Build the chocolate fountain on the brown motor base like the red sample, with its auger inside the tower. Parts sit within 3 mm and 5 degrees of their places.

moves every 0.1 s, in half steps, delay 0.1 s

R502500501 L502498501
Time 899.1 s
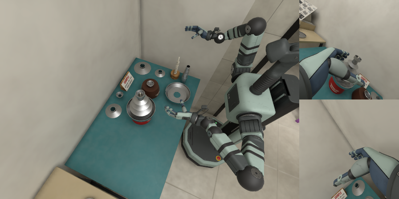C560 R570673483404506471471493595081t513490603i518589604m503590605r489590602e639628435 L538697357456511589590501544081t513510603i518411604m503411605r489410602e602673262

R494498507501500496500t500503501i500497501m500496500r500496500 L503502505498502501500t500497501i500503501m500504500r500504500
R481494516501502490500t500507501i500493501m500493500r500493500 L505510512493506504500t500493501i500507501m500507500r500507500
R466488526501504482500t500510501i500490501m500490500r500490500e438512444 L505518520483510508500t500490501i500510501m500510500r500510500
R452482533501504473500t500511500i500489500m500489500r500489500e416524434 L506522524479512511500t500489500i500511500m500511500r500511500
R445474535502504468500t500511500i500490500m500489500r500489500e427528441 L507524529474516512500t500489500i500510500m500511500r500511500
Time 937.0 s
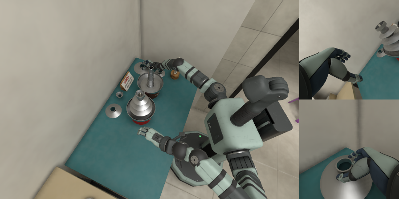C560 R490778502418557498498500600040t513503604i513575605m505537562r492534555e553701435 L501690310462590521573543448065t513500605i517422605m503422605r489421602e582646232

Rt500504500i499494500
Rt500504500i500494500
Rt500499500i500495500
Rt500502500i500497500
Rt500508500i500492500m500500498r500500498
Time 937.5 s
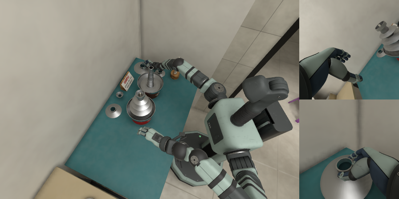C560 R490778502418557498497500600033t513507604i513568605m505537562r492534555e553701435 L501690310462590521573543448065t513500605i517422605m503422605r489421602e582646232

Rt501515499i501488499m500500497
R503488497t501516498i501487498r500500497e491494494
R502472499t501517498i502485498m500500497e493480494
R501462498r500500498
R501462496m500500497r500500498
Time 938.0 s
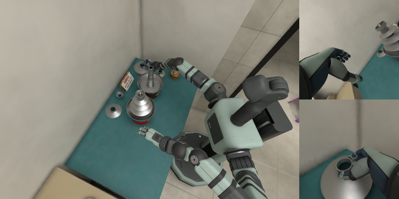C560 R490774502418557498498500600030t513510604i513567606m505537558r492534552e553697434 L501690310462590521573543448065t513500605i517422605m503422605r489421602e582646232

R503472497r500500498
R502484499
Rm501500498r500500498
hold
hold
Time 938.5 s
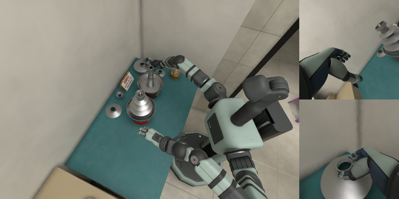C560 R490770502418557498498500600030t512510604i513567606m505537556r492534550e553694434 L501690310462590521573543448065t513500605i517422605m503422605r489421602e582646232

R505476495500498500500m500500498r500501498
R510456492500496500500
R518432480499492502500
R527418470499490502500
R531406461500490500500
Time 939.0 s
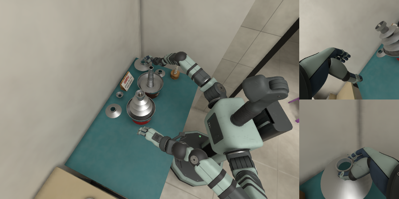C560 R493760499418557495494501600030t512510604i513567606m506537554r492535548e554686434 L501690310462590521573543448065t513500605i517422605m503422605r489421602e582646232

R532404457500490500500t502515499m500501499r500501499e504416462
R529402454499490502500
R525400451499492502500
R522400448500492500500
R519402445500492500500
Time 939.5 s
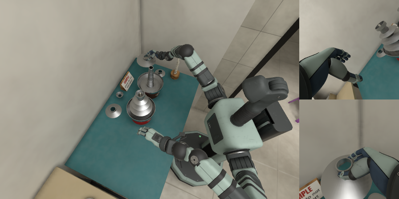C560 R500735488418556489487501599030t513509605i513567606m506538553r492536547e556663424 L501690310462590521573543448065t513500605i517422605m503422605r489421602e583647233

R517404444500490500500
R515404442499490502500
R514406440499492502500e520442433
R512408437500492500500
R511410435500492500500
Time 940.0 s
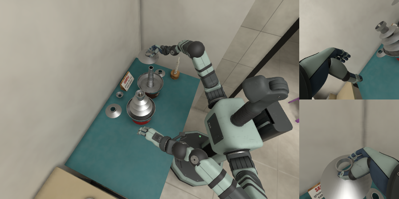C560 R504711473419556483480501598030t513509605i513567606m506538553r492536547e562645408 L501690310462590521573543448065t513500605i517422605m503422605r489421602e582646233

R511414428500490500500
R511424420500490500500e527466420
R510440414498490499500e506482413
R508472413498490501500e497492425
R506504415499488502500e498498446
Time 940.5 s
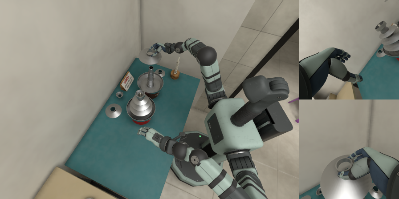C560 R506692450420555475471501596030t513509605i513567606m506538553r492536547e568634383 L501690310462590521573543448065t513500605i517422605m503422605r489421602e582646233

R507530436499490502500
R509542457500492500500
R509536475500494500500
R504522485498494499500
hold
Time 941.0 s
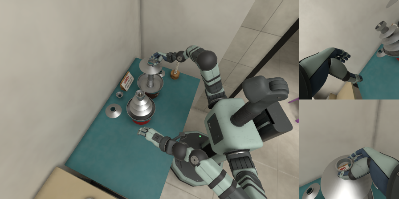C560 R507700439422555469464501593030t513509605i513567606m506538553r492536547e568635381 L501690310462590521573543448065t513500605i517422605m503422605r489421602e582647233

R503500497
hold
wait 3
R504500501t502515498i500485497
hold
hold
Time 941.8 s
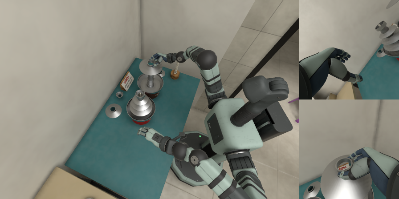C560 R508700438422555469464502593030t513509605i512567605m506538553r492536547e568635382 L501690310462590521573543448065t513500605i517422605m503422605r489421602e582647233

R502498501t502515498i502486498
Rt501514498i502487498
Rt501513499i502488499
R504508499502500501500
R505524497505500503500
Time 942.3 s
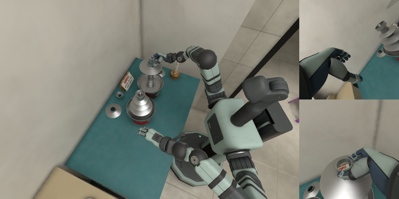C560 R508701439422555469464502593031t514509605i512567605m506538553r492536547e568635382 L501690310462590521573543448065t513500605i517422605m503422605r489421602e582647233

R505538497505500503500t500513498
R504544499503500503500t500514498i502486498
R502552499
R502560499502500501500
R502564499i501486498
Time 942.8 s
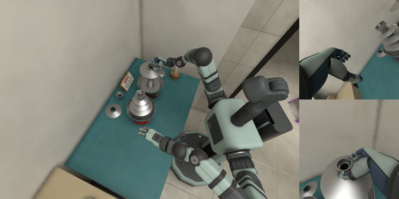C560 R508712438421554471464498593030t513510604i513567606m506538553r492536547e563639392 L501690310462590521573543448065t513500605i517422605m503422605r489421602e582647233

R502566499t501513499e467536553
R502558499e472536551
R502542499e482528539
R504530499e488524530
R504530499
